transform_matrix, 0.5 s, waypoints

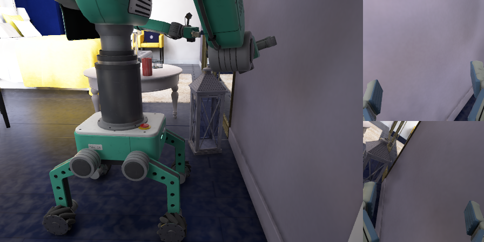R 429 -178 688, 32 95 -7, 87 -26 42, 116. L 339 391 725, 82 -57 -7, -58 -82 -5, 116. Base. Camera 302 -839 741, -7 93 -37, 100 8 1
right matrix: -0.378 0.869 0.318 0.429 0.195 -0.261 0.945 -0.178 0.905 0.420 -0.071 0.688; gripper: 0.116
left matrix: 0.027 -0.576 0.817 0.339 -0.085 -0.815 -0.573 0.391 0.996 -0.054 -0.071 0.725; gripper: 0.116
base: 0.000 0.000 0.000

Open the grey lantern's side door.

right matrix: -0.379 0.869 0.318 0.428 0.195 -0.261 0.945 -0.178 0.905 0.420 -0.071 0.672
left matrix: 0.026 -0.577 0.817 0.339 -0.086 -0.815 -0.573 0.391 0.996 -0.055 -0.071 0.708
